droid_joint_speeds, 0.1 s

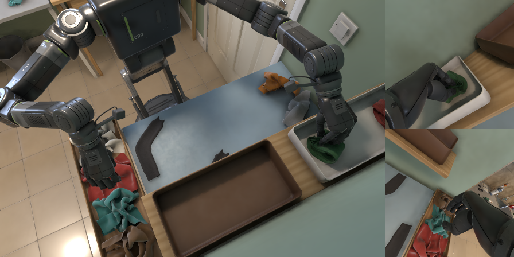R joints 73 65 -55 113 -120 90 -128, 479 -333 332, 0 0 -100, 98 -21 0, 30, tips 15 24 124, 21 69 125, 4 70 125, -12 70 121, -28 72 109. L joints 85 26 -53 53 54 -61 11, 733 230 393, 28 -5 -96, -95 16 -28, 2, tips 15 -35 125, 24 -52 126, 2 -51 126, -13 -49 122, -28 -51 110. Torso joints 390. Base. Camera 756 -200 1043, -35 18 -92, 52 85 -3

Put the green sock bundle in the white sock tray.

[0.00, 0.00, 0.00, 0.00, 0.00, 0.00, 0.00, 0.69, 0.000, 0.000, 0.000, 0.000, 0.000, 0.000, 0.000, 0.000, 0.000, 0.000, 0.000, 0.000, 0.000, 0.000, 0.000, -0.02, 0.03, 0.00, 0.06, -0.01, -0.01, 0.03, 0.79, -0.006, 0.071, 0.000, -0.002, -0.041, 0.000, 0.015, -0.030, -0.010, -0.002, -0.034, 0.002, 0.008, -0.049, -0.005, 0.000, 0.000, 0.000, 0.00]
